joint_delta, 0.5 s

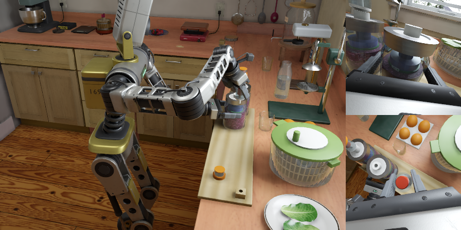R joints 102 32 -82 101 -96 76 37, 508 -39 1146, 44 31 -84, 57 -82 0, 37. L joints 22 16 -56 114 -50 -75 -114, 504 76 1008, 99 15 -8, 15 -99 0, 100. Torso joints 448. Base. Camera 334 -1221 1703, -7 87 -49, 100 9 0

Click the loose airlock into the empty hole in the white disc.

R504400506428501495485490 L500500501501504500497490 B500500500
